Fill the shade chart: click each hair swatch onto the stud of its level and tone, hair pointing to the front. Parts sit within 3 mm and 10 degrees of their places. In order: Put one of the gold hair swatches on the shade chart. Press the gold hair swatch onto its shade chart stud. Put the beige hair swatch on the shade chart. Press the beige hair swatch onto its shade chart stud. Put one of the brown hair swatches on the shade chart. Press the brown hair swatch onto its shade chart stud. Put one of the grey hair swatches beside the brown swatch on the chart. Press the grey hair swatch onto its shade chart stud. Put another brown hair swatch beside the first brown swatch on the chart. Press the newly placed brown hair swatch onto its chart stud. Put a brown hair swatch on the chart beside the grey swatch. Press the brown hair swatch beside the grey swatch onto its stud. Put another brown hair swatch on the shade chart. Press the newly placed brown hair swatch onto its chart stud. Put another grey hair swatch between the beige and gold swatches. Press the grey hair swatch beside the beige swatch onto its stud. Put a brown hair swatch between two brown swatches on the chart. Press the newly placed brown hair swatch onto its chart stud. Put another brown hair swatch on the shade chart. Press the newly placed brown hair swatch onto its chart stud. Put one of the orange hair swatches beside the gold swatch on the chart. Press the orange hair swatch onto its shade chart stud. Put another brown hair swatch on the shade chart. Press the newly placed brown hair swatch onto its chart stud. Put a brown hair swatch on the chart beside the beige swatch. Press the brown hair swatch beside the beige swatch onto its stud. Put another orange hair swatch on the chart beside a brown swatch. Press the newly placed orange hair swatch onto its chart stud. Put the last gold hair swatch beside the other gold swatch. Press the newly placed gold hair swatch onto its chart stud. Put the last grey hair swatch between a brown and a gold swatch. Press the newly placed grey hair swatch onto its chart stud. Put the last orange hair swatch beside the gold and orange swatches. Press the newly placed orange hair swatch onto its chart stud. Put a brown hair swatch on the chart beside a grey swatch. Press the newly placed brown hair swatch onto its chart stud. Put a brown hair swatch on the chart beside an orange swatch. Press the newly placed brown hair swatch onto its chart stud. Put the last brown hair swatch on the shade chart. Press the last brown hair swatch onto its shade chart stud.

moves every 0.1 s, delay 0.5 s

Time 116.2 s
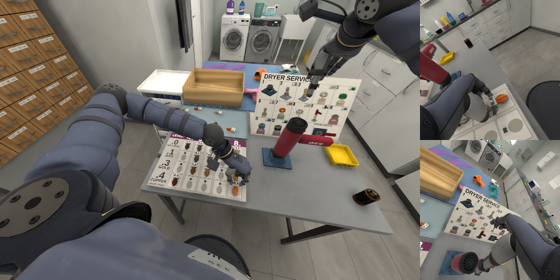C549 R580552354500600500546500589096t515488623i521606624m504606625r487607622l472604602e610538271 L528627309496598479402500517010t515471624i515437625m507455563r490457556l478458551e432559342 E527549

L500504500t500497499i500503499
L500503500t500501500i500499500
Lt500502500i500498500
Lt500503500i500497500
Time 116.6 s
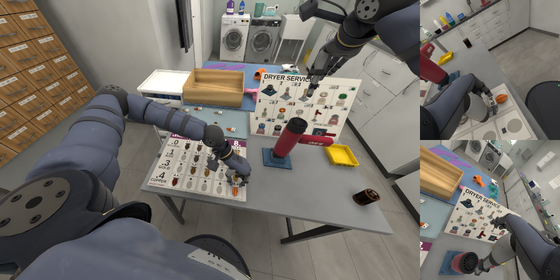C549 R580552354500600500546500589096t515488623i521606624m504606625r487607622l472604602e610538271 L528629309496598478402500518010t515471624i515437625m507455563r490457556l478458551e432560342 E527549

Lt500504500i500496500
L500498499t500504500i500495500m500501505r500500503l500501501
L500493499i500495500m500502507r500501504l501502505
L500488500i500498500m500502508r500502507l500501504
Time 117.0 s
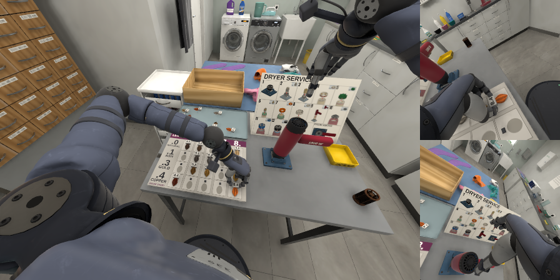C549 R580552354500600500546500589096t515488623i521606624m504606625r487607622l472604602e610538271 L528630309496598479402500518011t515472624i515436625m507455563r490457556l478458551e432561342 E527549

L501488500501500499500m499500506r500501504l500501503
L503490499504500498500m499499505r500499503l500500502
L508494497509499496500m500500502r500500502
L511498495512499494500m500499502r500500502l501500502
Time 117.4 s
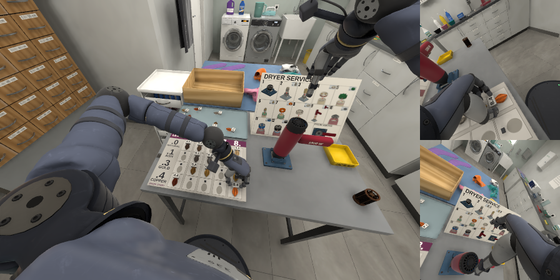C549 R580552354500600500546500589096t515488623i521606624m504606625r487607622l472604602e610538271 L528630309496598479402500518017t515476624i515432626m507456564r490458557l478459551e432561342 E527549

L511501495512499494500
L508504496509499495500r500500502l500500502
L504506498505499497500
L501508499r500501501l500500501
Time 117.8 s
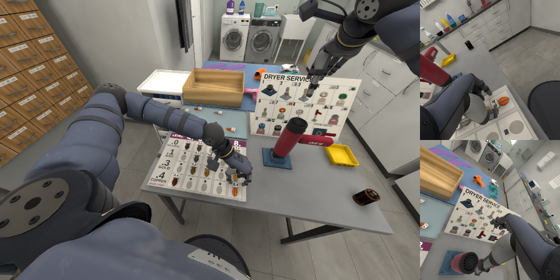C549 R580552354500600500546500589096t515488623i521606624m504606625r487607622l472604602e610538271 L529625309498599483402501518019t515477624i515429626m506457573r490458563l478460556e432559342 E527549

L500510500
L500514501l501501501
L499516501t501499501
L499518501t501498501
